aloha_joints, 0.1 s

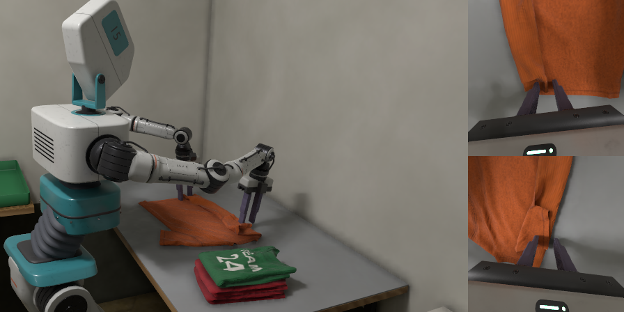R joints 73 8 -50 36 56 -102 110, 604 -168 32, -13 7 -99, 99 1 -13, 40. L joints 85 31 -94 81 83 -79 -39, 553 166 21, 8 -2 -100, -100 -1 -8, 36. Torso joints 319. Base. Camera -509 -1384 725, 62 74 -27, 78 -63 8
[1.476, 0.546, -1.633, 1.411, 1.453, -1.382, -0.683, 0.28, 1.278, 0.145, -0.868, 0.626, 0.983, -1.783, 1.914, 0.31, 0.319, 0.000, 0.000, 0.000]

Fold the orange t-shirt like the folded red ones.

[1.476, 0.544, -1.632, 1.406, 1.454, -1.382, -0.686, 0.24, 1.273, 0.147, -0.868, 0.632, 0.982, -1.782, 1.916, 0.31, 0.319, 0.000, 0.000, 0.000]
